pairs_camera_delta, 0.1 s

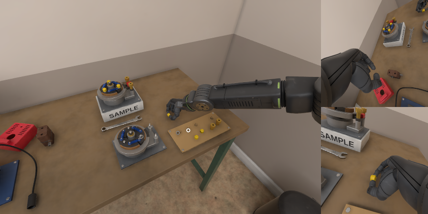R 36 40 640, -39 76 53, -31 -65 70, 4, tips 15 27 90, 15 49 91, 6 38 53, -9 35 47, -18 35 43. L -442 -7 363, 0 73 68, -28 66 -70, 4, tips 15 -27 91, 15 -51 91, 6 -36 63, -8 -34 55, -18 -33 50. Base. Camera 489, 0 -73 -68

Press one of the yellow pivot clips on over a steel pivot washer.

R: position x=+1 y=-11 z=+29 rotation rx=-2.6 ry=-2.1 rz=+10.3 grip=-4 thumb thumb_x=+1 thumb_y=+6 thumb_z=-2 index index_x=+1 index_y=-6 index_z=-3 middle middle_x=+0 middle_y=+0 middle_z=+0 ring ring_x=+0 ring_y=+0 ring_z=+0 little little_x=+0 little_y=+0 little_z=+0 | L: position x=+0 y=+0 z=+0 grip=+1 thumb thumb_x=+0 thumb_y=+0 thumb_z=+0 index index_x=+0 index_y=+0 index_z=+0 middle middle_x=+0 middle_y=+0 middle_z=+0 ring ring_x=+0 ring_y=+0 ring_z=+0 little little_x=+0 little_y=+0 little_z=+0 | base forward=+0 left=+0 turn_left=+0.0
